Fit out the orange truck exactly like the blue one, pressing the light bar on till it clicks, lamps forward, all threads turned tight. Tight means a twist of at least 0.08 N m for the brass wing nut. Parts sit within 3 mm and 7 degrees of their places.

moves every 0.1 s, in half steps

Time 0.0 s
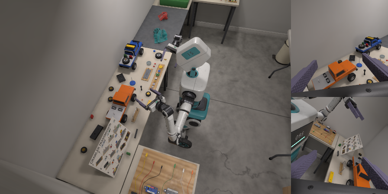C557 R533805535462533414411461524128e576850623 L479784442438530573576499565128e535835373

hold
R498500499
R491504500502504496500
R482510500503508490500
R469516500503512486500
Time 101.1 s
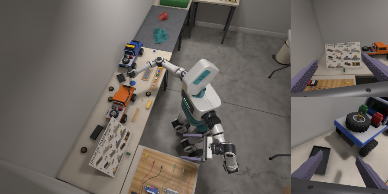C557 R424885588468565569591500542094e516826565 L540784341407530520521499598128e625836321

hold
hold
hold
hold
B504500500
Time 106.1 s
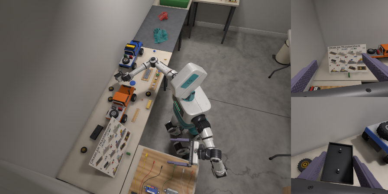C557 R405879567454565560580500560075e501825563 L519784335407530520521499598128e605835314

R508410415501476498500e502474505
R508414410501476498500e496474498
R510422402500474500500
R511432394500474500500
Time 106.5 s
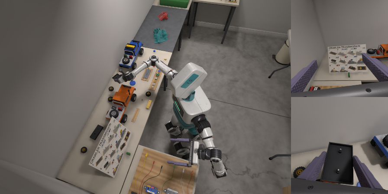C557 R408858544442565549565500576075e501820563 L519784335407530520521499598128e605835314

R512444388500474500500
R513462382500474500500
R515482378498474499500e468490469
R513498377498474499500e465492463
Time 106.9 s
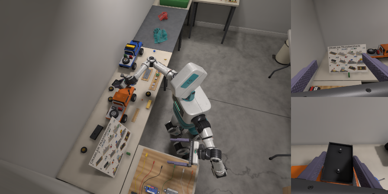C557 R411851518434565537549500587075e495817557 L519784335407530520521499598128e605835314

R515508378500476500500e464494460
R514516389500478500500
R512516408500482500500
R509518435498488499500
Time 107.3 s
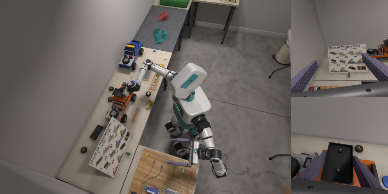C557 R414854495429565527535500594075e487817548 L519784335407530520521499598128e605835314

R505520467498494499500
R502516487500496500500
R501508498
R500502500500500500500
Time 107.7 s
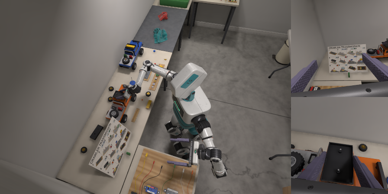C557 R414857492429565525533500594075e486818547 L519784335407530520521499598128e605835314

hold
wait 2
R502502501
R502506501
R500508500
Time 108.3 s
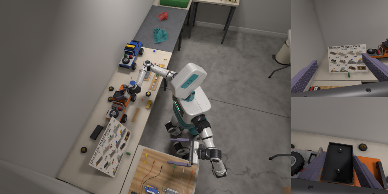C557 R414857492429565525533500594075e486819547 L519784335407530520521499598128e605835314

R500510500
R500510500
R500510500
R500510500
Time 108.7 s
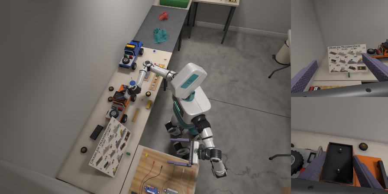C557 R414859492429565525533500594075e486819547 L519784335407530520521499598128e605835314

R500506500
R500502500
hold
hold
R500502500500500500515
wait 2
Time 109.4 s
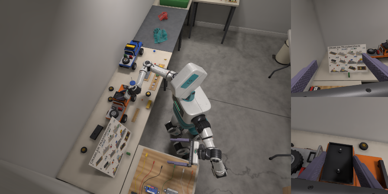C557 R414860492429566525533500594077e486820547 L519784335407530520521499598128e605835314

hold
hold
hold
R500498500
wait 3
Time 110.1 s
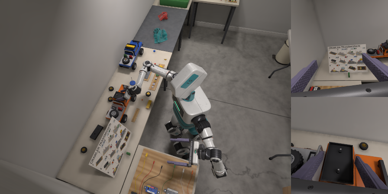C557 R414860492429566525533500594090e486820547 L519784335407530520521499598128e605835314

R500478500 L490518511499500497460
R500452500500496500500 L478540523499502497460
R498432495501478503500 L463566535500502496460
R497422492501458507500 L452586548499502493500
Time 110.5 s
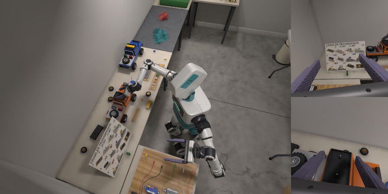C557 R414849491425564517522500598090e487817549 L513795341408532521522499598100e604840315

R498422490502446510500 L445596553497504492460
R504426487500442509500 L442598552497504492460
R517438484500440509500 L438600545497504492460
R533452483499440511500 L436600540497504492460
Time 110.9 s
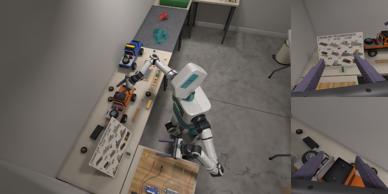C557 R416834488421559482478500597090e501816563 L500817352411539523525499597073e604849318

R553472483497442510500 L432600536497504492460
R563490484497446507500 L431596531497504492500
R550496489497462505500 L440578522499502493500e504460487
R528498493498478504500 L452560512500500496500e503442484
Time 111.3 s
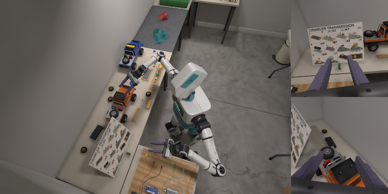C557 R428831486428553455447499585090e517818573 L486836358413544525527499596044e605845316

R518502495499486502500 L456552508498502495500e499434479
R514504498498490499500 L455552505e477472487
L450558502497500496500e448542501
R501502498500498500500 L443564503498500495500e429578512
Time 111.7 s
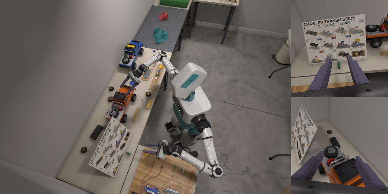C557 R430831485431553450442500581090e521819575 L477847360415546525528500596044e599842314

L435572506499502493500
L426582511497504492500
L420592510496502494500
L416594508496502494500
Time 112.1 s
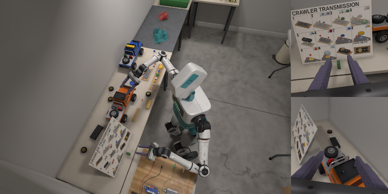C557 R430831485431553450441500581090e521818575 L461865363418551527531500595044e582858320

L417594506497502492500
L419590507497502492500
L430578506496502494500
L450556502497500496500
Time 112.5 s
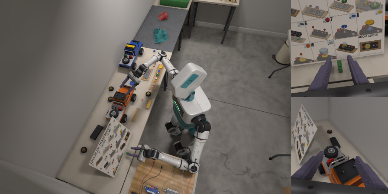C557 R430831485431553450441500581090e521818575 L443884365422556528534500594044e566866329

L472534498499498497500
L489516495
hold
hold
hold
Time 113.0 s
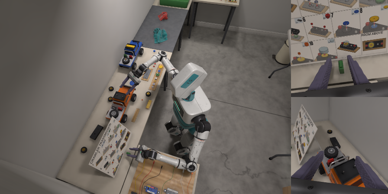C557 R430831485431553450441500581090e521818575 L440889365423557527533500594044e563867331

hold
hold
L501498498
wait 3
L492516503500502500484
L487532505
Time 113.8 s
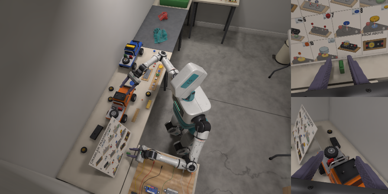C557 R430831485431553450441500581090e521818575 L439890365423557528533500594044e563868331

L483542507
L483544507
L486538506
L487532505
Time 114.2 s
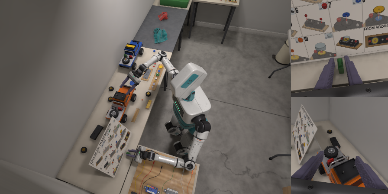C557 R430831485431553450441500581090e521818575 L436899366423557528534500594028e561870335

L489528504
L492524503
L495514502
hold
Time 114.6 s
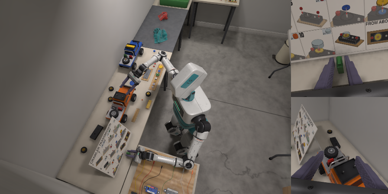C557 R430831485431553450441500581090e521818575 L434904367423557528534500594028e560872337

hold
hold
hold
L500498500498500499496
hold
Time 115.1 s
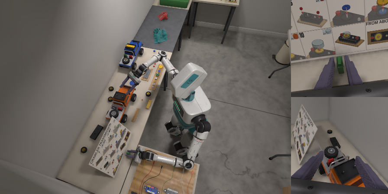C557 R430831485431553450441500581090e521818575 L434903367423558527534500594028e559872337

hold
L500502500500500500496
hold
L500500500500500500496
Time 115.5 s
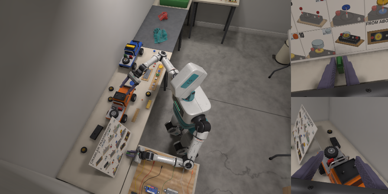C557 R430831485431553450441500581090e521818575 L434904367423558527534500594017e559872337

hold
L500500500500500500496
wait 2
L500496500
L501480498502498501496
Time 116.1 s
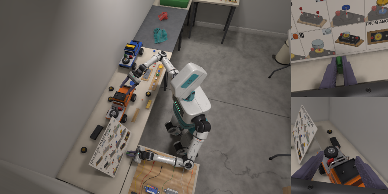C557 R430831485431553450441500581090e521818575 L434903367423558527534500594015e559872337

L498456495502496501500
L495428488500492500500
L491404482500486500500
L490390475500480500500
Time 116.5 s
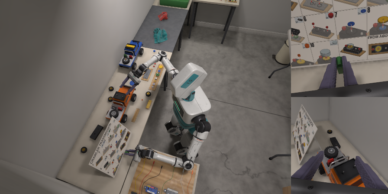C557 R430831485431553450441500581090e521818575 L433888365421557522527500596015e557868335

L489384472500478500500
L488382474500478500500
L488380474500478500500
L489384472498478499500
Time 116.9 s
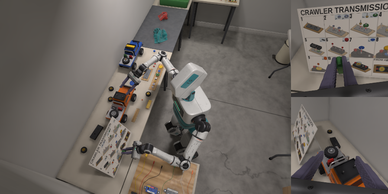C557 R430831485431553450441500581090e521818575 L430862359419557509511500599015e548859333

L490392475498480499500
L493418483500486500500
L495448487500490500500
L497474492
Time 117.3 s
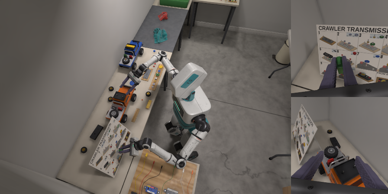C557 R430831485431553450441500581090e521819575 L429844354418558499499500600015e540850334

hold
hold
hold
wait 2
L499502502
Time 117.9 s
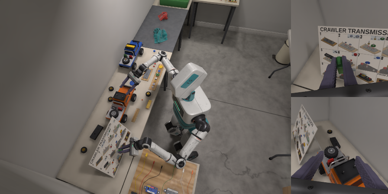C557 R430831485431553450441500581090e521818575 L428843354418558499498500600015e540849334

hold
hold
hold
B496500496
B486500483
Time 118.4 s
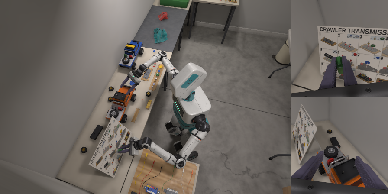C557 R430831486431553451442500581090e522818575 L428843355418558499499500600015e540849334

B472501465
R505496507 L504494506 B459502450
B451502441
L501498503 B449503438
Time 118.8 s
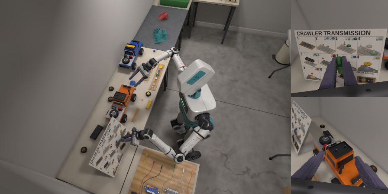C557 R453831511425553461454500589090e556819586 L432843382419558510513500599015e540849345

B452503442
B460502451
B472501465
L497504496 B487500483
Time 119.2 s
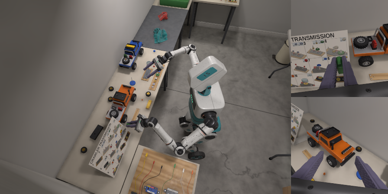C557 R482831534419552472468500595090e595819593 L442842410421558522528501596015e542849357

B501500491
R493504497 L496504494 B514500482
R496502500 L497502501 B524500464
R498502504 B532499449
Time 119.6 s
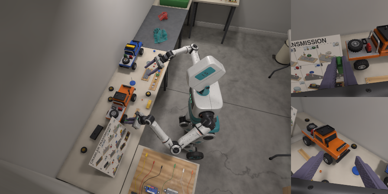C557 R482831541418553478474500596090e599818594 L434843420423557528534500594015e531849361

R500502504 B537498440
L498500504 B540497436
B539497437
B534498445
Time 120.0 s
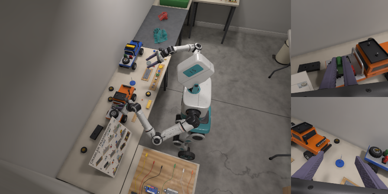C557 R484831567415553494493500600090e609819596 L414843457430558542551500586015e498849381

B526499457
L503498495 B517499472
R502498496 B507500488
R499498497 L503498495502500501500
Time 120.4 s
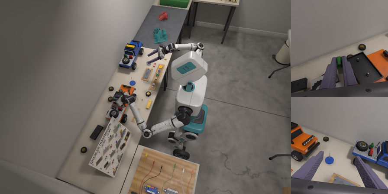C557 R487831580415553502502500600090e613819596 L406843476434558548559500581015e483849393

hold
hold
hold
hold
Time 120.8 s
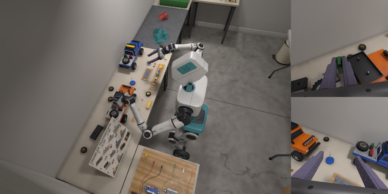C557 R487831579415553502502500600090e613818596 L407843475434557548559500581015e484850392

L500500500
hold
hold
L493518497500494500500
L484538492500486500500
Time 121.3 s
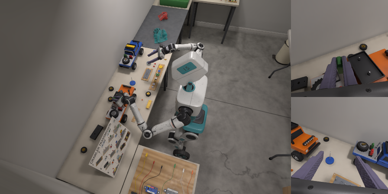C557 R487831579415553502502500600090e613818596 L406846475432558546556500583015e484850392

L474562490500478500500
L467580486500472500500
L465582485500472500500
L472572489500476500500
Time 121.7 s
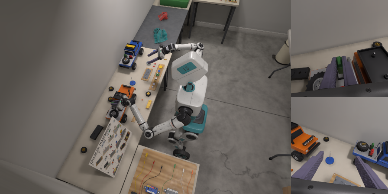C557 R487831579415553502502500600090e613818596 L399862472425558532539500592015e487857394

L484556492499484502500
L491536496501492503500
L496518498500496500500
hold
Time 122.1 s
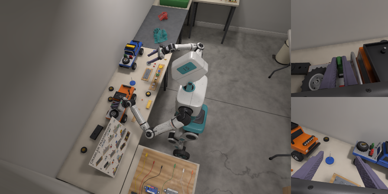C557 R487831579415553502502500600090e613818596 L397869471423557527533500594015e488861396

hold
hold
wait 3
L501498498
hold
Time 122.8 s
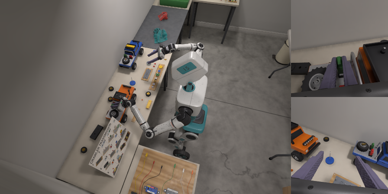C557 R487831579415553502502500600090e613818596 L397869471423557527533500594015e488860396

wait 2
L499502502
L499506502
L499508502
L499510502
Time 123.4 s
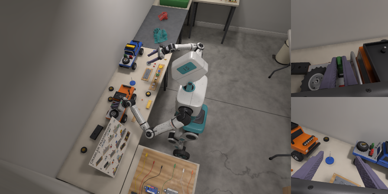C557 R487831579415553502502500600090e613818596 L397870471423557527533500594015e488861396

L500510500
L500510500
L500508500
L500510500
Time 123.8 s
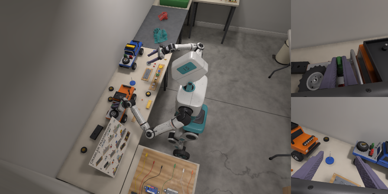C557 R487831579415553502502500600090e613818596 L397872471423557527533500594015e489862396

L500510500
L500510500
L500508500
hold
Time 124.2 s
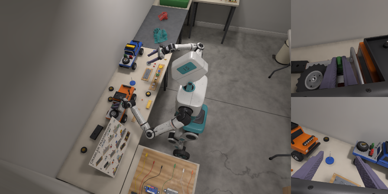C557 R487831579415553502502500600090e613818596 L397874471423557527533500594015e490862396

hold
hold
L500502500500502500510
L500502500500502500508
hold
